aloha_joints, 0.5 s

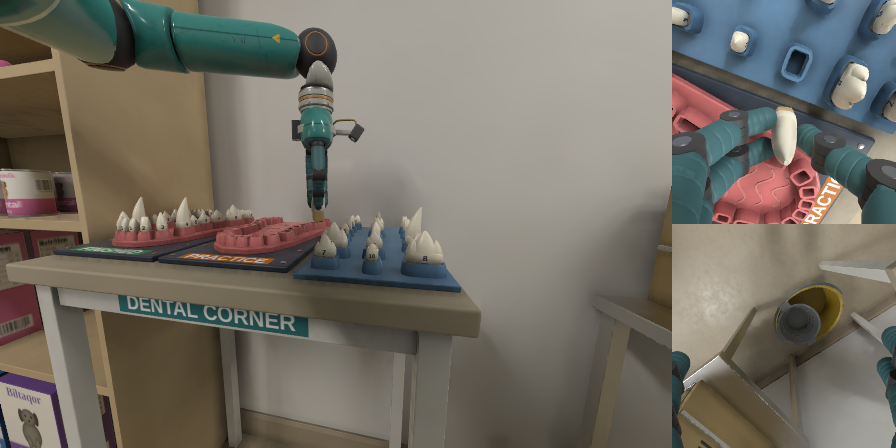R joints 142 58 -79 102 121 -98 -13, 434 -72 196, 0 0 -100, 0 100 0, 126, tips 0 -75 146, 12 74 147, -12 74 147. L joints 141 107 -106 117 -73 89 -91, 419 380 74, 1 0 -100, -61 -79 0, 11, tips 0 16 145, 12 -13 146, -12 -13 146. Torso joints 377. Base. Head 46 8. Camera 159 66 88, 69 71 -14, 72 -70 0
[2.461, 1.865, -1.847, 2.045, -1.278, 1.547, -1.592, 0.09, 0.000, 0.016, 0.145, 0.012, -0.013, 0.146, -0.012, -0.013, 0.146, 2.485, 1.017, -1.371, 1.773, 2.111, -1.706, -0.230, 1.00, 0.000, -0.075, 0.146, 0.012, 0.074, 0.147, -0.012, 0.074, 0.147, 0.377, 0.000, 0.000, 0.000, 0.800, 0.145]

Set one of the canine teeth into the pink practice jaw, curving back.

[2.472, 2.214, -1.808, 2.079, -1.354, 1.711, -0.938, 0.00, 0.000, 0.013, 0.144, 0.012, -0.011, 0.146, -0.012, -0.011, 0.146, 2.485, 1.017, -1.371, 1.773, 2.111, -1.706, -0.229, 1.00, 0.000, -0.075, 0.146, 0.012, 0.074, 0.147, -0.012, 0.074, 0.147, 0.377, 0.000, 0.000, 0.000, 0.799, 0.145]
